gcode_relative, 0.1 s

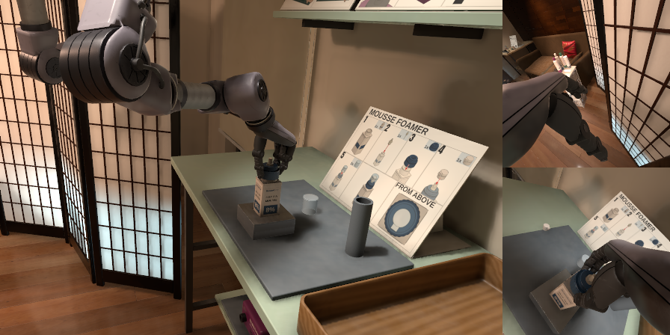R 252 -334 164, 0 1 -100, 97 -24 0, 40, tips 15 19 124, 23 74 125, 5 74 125, -12 43 55, -28 40 51. L 410 416 344, 34 7 -94, 21 -98 0, 96, tips 15 12 123, 26 -105 124, 5 -106 125, -16 -106 122, -40 -102 103. Base. Camera -509 -739 495, 80 48 -36, 53 -84 6

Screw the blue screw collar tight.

T1 G91 G1 X0.0 Y0.0 Z0.0 A0.3 B0.3 C-10.4 S24.8
